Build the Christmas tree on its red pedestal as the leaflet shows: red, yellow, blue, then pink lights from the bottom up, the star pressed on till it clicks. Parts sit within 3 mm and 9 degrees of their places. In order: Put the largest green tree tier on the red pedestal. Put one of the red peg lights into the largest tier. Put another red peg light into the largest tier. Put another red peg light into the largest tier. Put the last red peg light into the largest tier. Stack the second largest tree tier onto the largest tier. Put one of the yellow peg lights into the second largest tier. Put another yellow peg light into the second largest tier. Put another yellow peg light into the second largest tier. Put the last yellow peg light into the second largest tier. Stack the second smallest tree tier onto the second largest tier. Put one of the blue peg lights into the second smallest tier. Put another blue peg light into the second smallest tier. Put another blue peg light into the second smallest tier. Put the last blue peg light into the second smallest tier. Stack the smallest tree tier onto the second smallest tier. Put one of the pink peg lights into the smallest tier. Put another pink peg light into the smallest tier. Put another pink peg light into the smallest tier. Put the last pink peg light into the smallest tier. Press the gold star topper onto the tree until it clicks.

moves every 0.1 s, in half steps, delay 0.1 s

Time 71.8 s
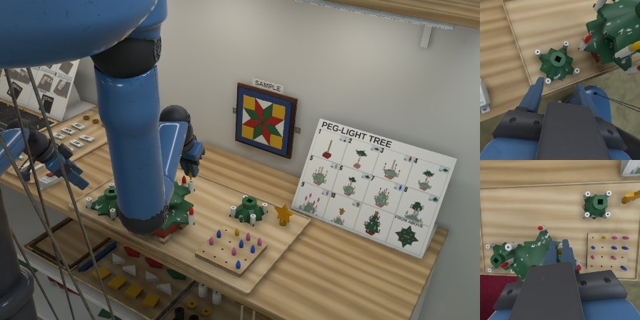C532 R471704562515591538593500462012e454663461 L390717566552581528547500412062e351661471

R500502500
R500506500
R500508500
R500510500
R500510500
R500510500
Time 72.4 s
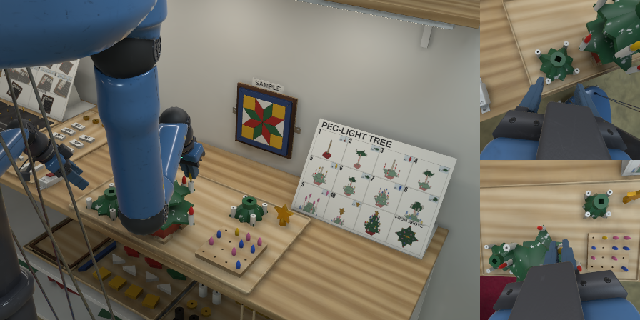C532 R471706562515591538593500462012e454663461 L390717567552581528547500412062e351661471

R500512500
R500510500
R500506500
hold
hold
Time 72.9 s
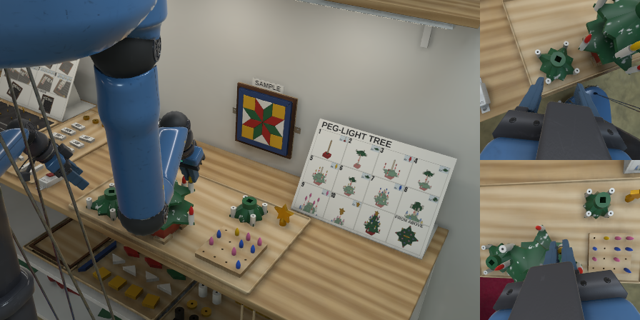C532 R471709562515591538593500462012e454663460 L390717567552581528547500412062e351661471

hold
R500498500500500500513
hold
hold
hold
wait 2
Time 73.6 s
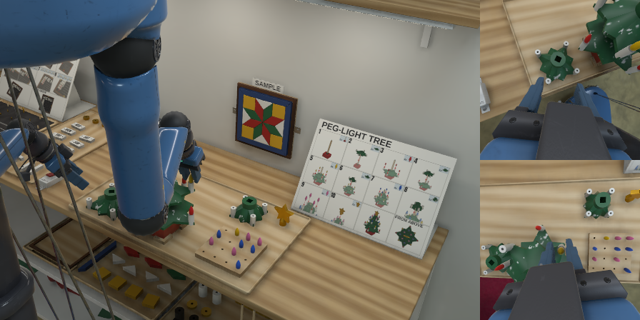C532 R471708562515591538593500462025e454663461 L390717567552581528547500412062e351661471

R498492499
R499478498
R500464494501502498500
R503456488
R522464481498506499500
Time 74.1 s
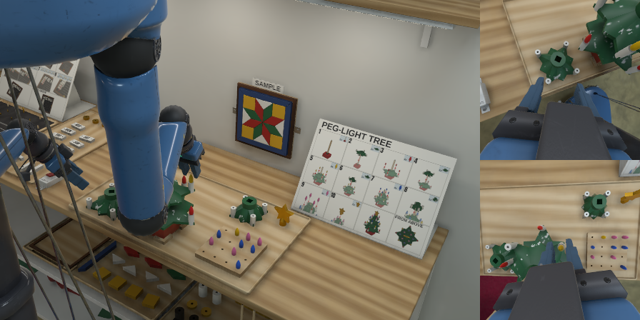C532 R471701561516591538592500461025e454663460 L390717567552581528547500412062e351661471

R548488472498508499500
R569512464500510500500
R580530461500510500500
R580546461500510500500
R574558467500508500500
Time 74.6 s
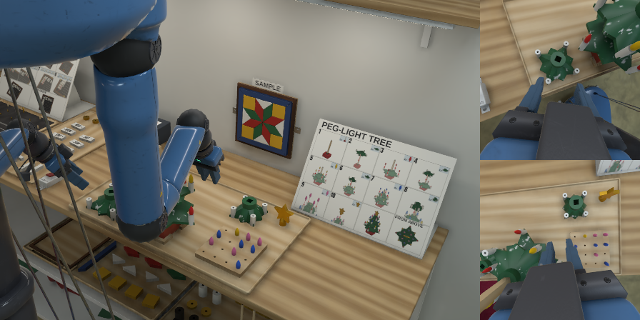C532 R490705551519591536588500453025e455663455 L390717567552581528547500412062e351661471

R566570473500508500500
R558578479501508498500
R548586485501506498500
R536592490500506500500
R523590492
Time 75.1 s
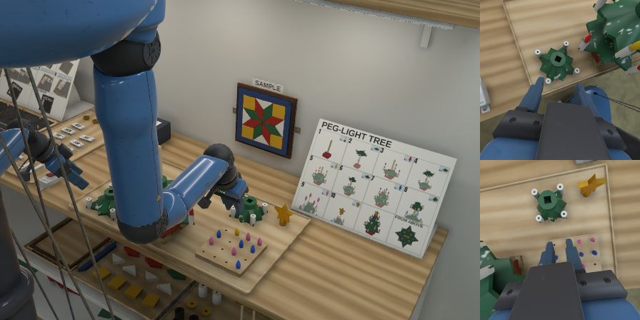C532 R505728546521591535585500448025e456663455 L390717567552581528547500412062e351661471

R509578496501502498500
R502558501501502498500
R498536501
R498516501
hold
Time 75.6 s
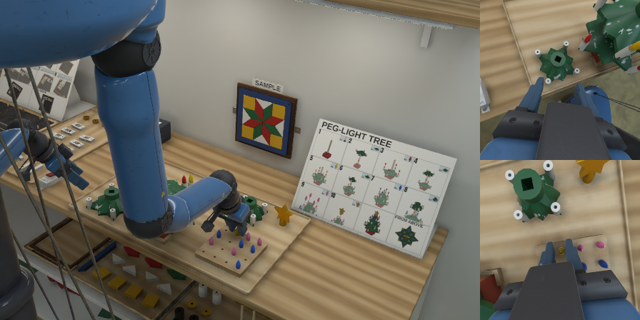C532 R506742545522591534584500446025e457663458 L390717567552581528547500412062e351661471

R500500500
hold
hold
R501500498
R499502496500500500475
R499502496
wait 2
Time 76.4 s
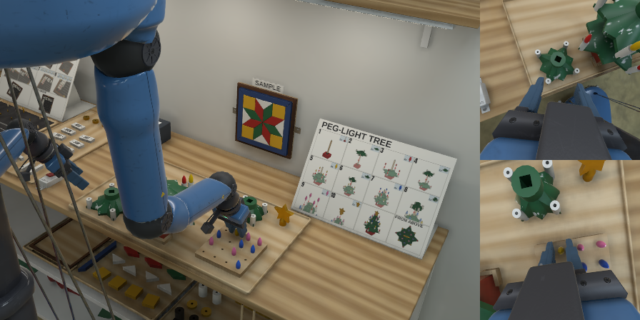C532 R506743545522591534584500447025e457663458 L390717567552581528547500412062e351661471

hold
hold
hold
hold
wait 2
R500496500
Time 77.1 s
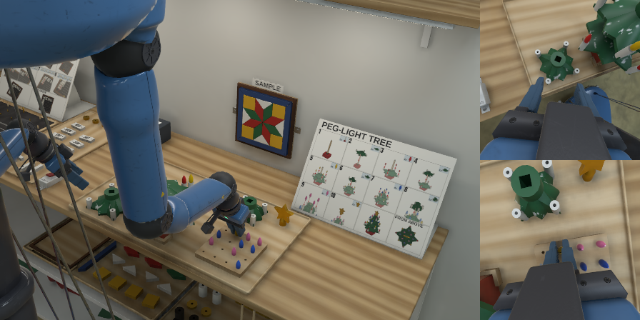C532 R506743545522591534584500446012e457663458 L390717567552581528547500412062e351661471

R500486500
R500472500
R498450501500504500500
R493432504500508500500
R482420513500508500500
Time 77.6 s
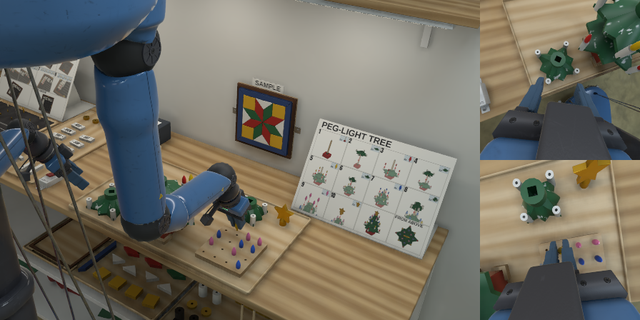C532 R505732545523591534583500444012e456663456 L390717567552581528547500412062e351661471

R468414524500510500500
R458416531500510500500
R451422538499510502500
R446428543499510502500
R441432545500510500500
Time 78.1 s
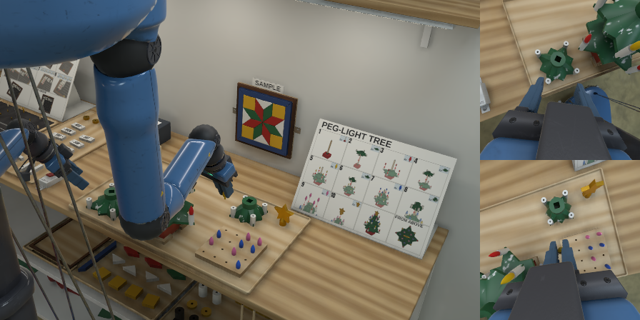C532 R493709554526591532577500436012e456663459 L390717567552581528547500412062e351661471

R438438549500510500500
R434442549499508502500
R431448551499508502500
R429452550500508500500
R425460551500508500500
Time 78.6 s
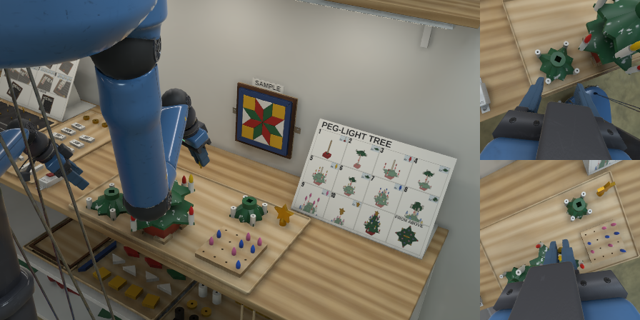C532 R475694568529591529571500430012e454660473 L390717567552581528547500412062e351661471

R419468549500508500500
R416480546500508500500
R413496541499510502500
R419518527499508502500
R432538512500506500500
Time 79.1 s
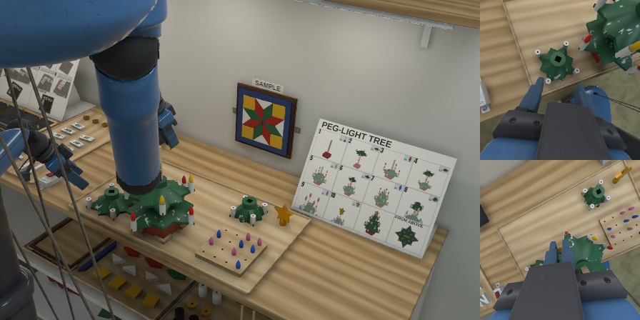C532 R452691579531591526565499424012e447655487 L390717567552581528547500412062e351661471

R455554497502506501500
R476558491501506502500
R490544491
R497526497500502500500
R500512500
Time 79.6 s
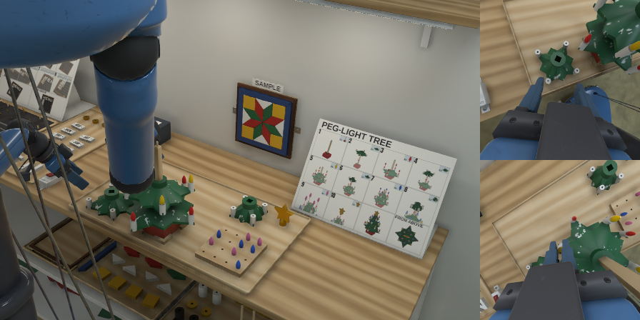C532 R445704578532591525561500421012e445656486 L390717566552581528547500412062e351661471

hold
hold
hold
hold
hold
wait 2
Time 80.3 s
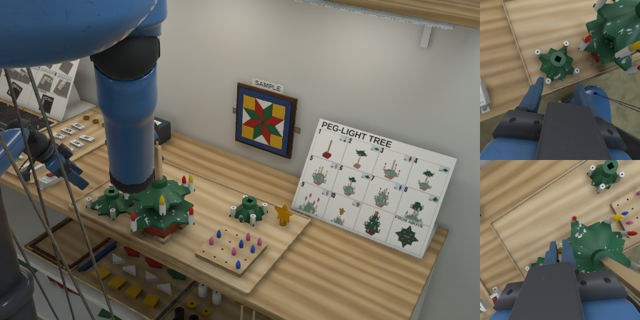C532 R445704578533591525561500421012e445656486 L390717567552581528547500412062e351661471

hold
R501502498
R501506496
R501508498
R500510500
R500510500
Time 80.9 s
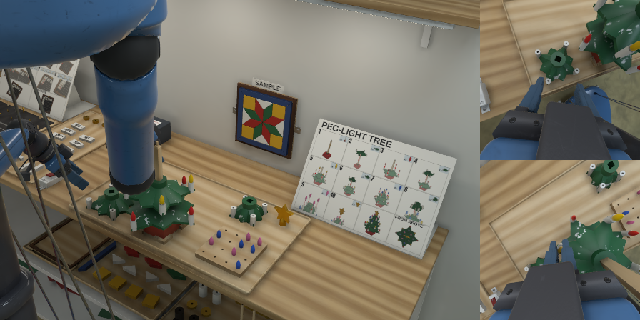C532 R445706578533591525561500421012e445656486 L390717567552581528547500412062e351661471

R500512500
R498512499
R498510499
hold
hold
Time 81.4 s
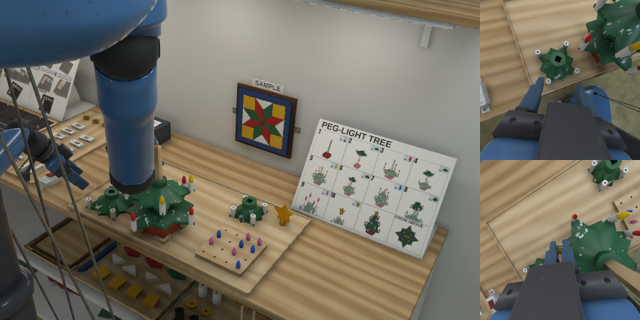C532 R445708578533591525561500421012e445656486 L390717567552581528547500412062e351661471

hold
R501500498500500500513
hold
hold
R500500500
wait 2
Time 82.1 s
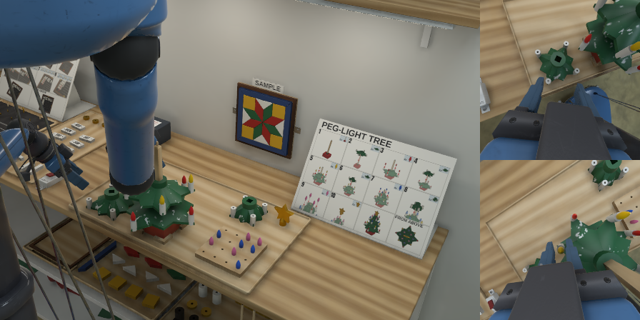C532 R445709578533591525561500421025e445656486 L390717567552581528547500412062e351661471

R498490499 L505500504
R496476499 L516502511502498499500
R497458497 L529504521503494497500
R499436496 L541506531504492495500
R514424496500502500500 L551514538504492493500
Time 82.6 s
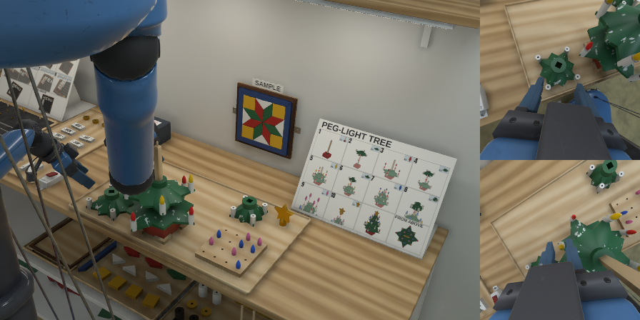C532 R444699577532591525561500421025e445656486 L396718571553579531550500414062e350662475

R538422497500504500500 L560524544504490493500
R565434492500506500500 L555528539504490493500
R587456481500506500500 L540530528504492495500
R594480465498506499500 L523526515503494497500
R591500451 L509520505
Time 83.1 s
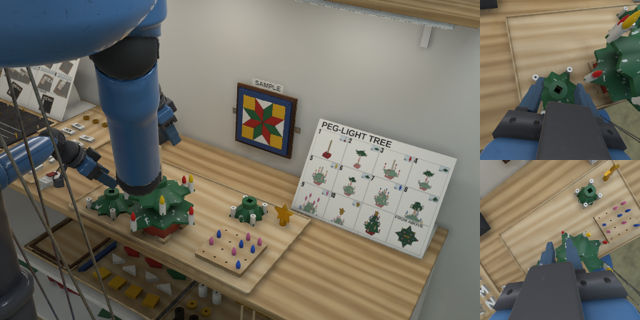C532 R462685573533591523557500418025e450657484 L409725580554575538557500418062e351663484

R583518443500504500500 L501514498
R573532436501506498500
R562540430501506498500
R554546428500504500500
R550550427500504500500
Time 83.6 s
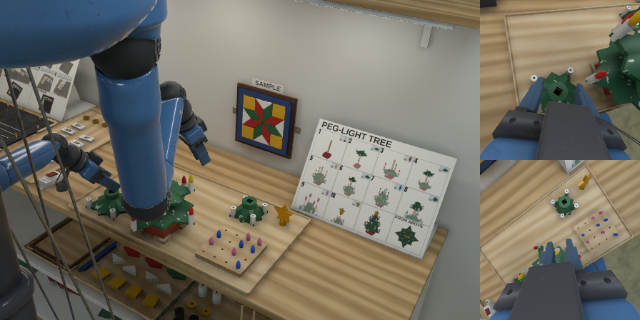C532 R482694555534592522554500416025e455662465 L409727580554575538557500418062e351663485

R545554425501506498500
R536556425
R531556423500504500500
R524556426500506500500
R518554430498506499500
